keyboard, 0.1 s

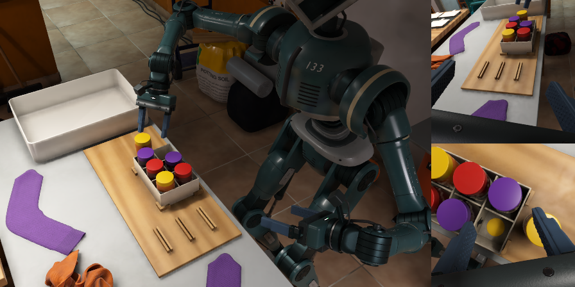R -195 840 1038, -16 89 -43, -94 0 35, 68. L 148 757 632, -74 29 60, 66 41 63, 110. Base. Camera 993, 0 65 76, 100 0 0

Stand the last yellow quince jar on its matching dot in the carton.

R> a12 f4 w11 e1
